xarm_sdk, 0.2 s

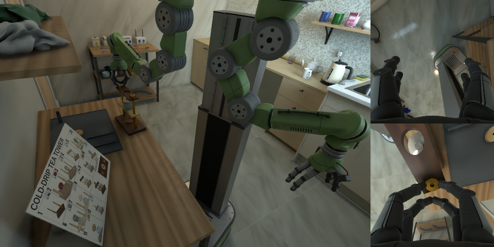R 68 -645 255, 0 0 -100, 83 -56 0, 20, tips 17 -17 146, 18 18 146, -18 5 142, -18 -5 142. L 52 463 238, 0 0 -100, 67 -74 0, 126, tips 18 74 147, 18 -74 147, -18 -74 147, -18 74 147. Base. Camera 722 396 791, -65 -51 -57, -65 76 7
right.set_servo_cartesian([68.3, -644.9, 254.6, 179.9, 0.2, 56.1])
right.set_gripper_position(133)
right.move_thumb(17.4, -17.4, 146.4)
right.move_index(18.4, 18.3, 146.4)
right.move_middle(-18.4, 5.4, 142.1)
right.move_ring(-18.4, -5.4, 142.1)
left.set_servo_cartesian([52.3, 462.6, 237.7, 180.0, 0.0, 42.3])
left.set_gripper_position(850)
left.move_thumb(18.4, 74.0, 146.6)
left.move_index(18.4, -74.1, 146.5)
left.move_middle(-18.4, -74.1, 146.5)
left.move_ring(-18.4, 74.1, 146.5)
base.move(0.0, 0.0, 0.0)

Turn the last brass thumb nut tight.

right.set_servo_cartesian([66.0, -642.3, 254.4, 179.9, 0.1, 46.1])
right.set_gripper_position(30)
right.move_thumb(18.6, 2.7, 138.3)
right.move_index(18.4, -8.7, 134.4)
right.move_middle(-18.4, -7.1, 135.6)
right.move_ring(-18.4, 6.8, 135.9)
left.set_servo_cartesian([52.6, 462.6, 237.7, 180.0, 0.1, 42.3])
base.move(-0.1, -0.2, 0.0)
